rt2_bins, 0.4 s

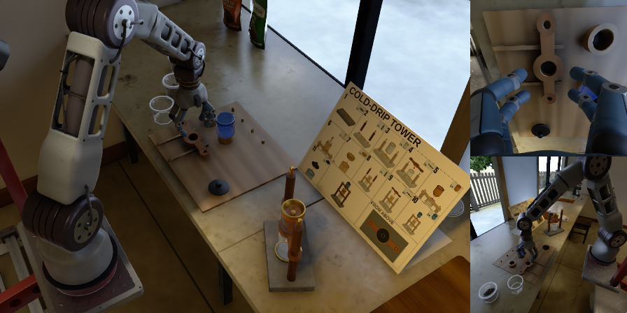R 757 270 83, 0 -1 -100, 100 -1 0, 59, tips 18 -38 147, 18 38 147, -18 38 147, -18 -38 146. Base. Camera 279 -761 1089, 36 60 -71, 85 -52 0

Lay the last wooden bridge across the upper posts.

0 128 130 114 128 127 130 134 128 128 128 128 128 128 128 128 128 128 128 128 128 128 128
